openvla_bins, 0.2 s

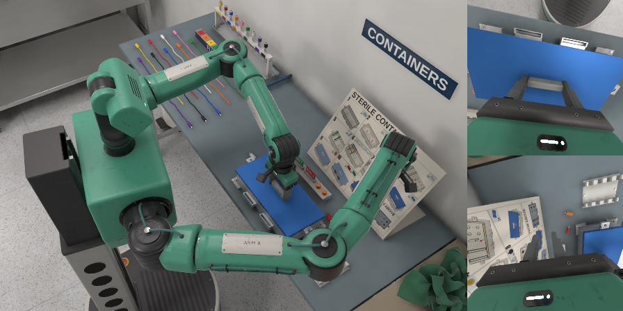R 433 110 1318, 0 63 78, -85 41 -33, 27. L 149 111 1444, 0 63 77, -52 -66 54, 70. Base. Camera 1274, 0 -63 -77

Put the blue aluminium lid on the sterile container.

128 128 128 128 128 128 62 128 128 128 128 128 128 197 128 128 128
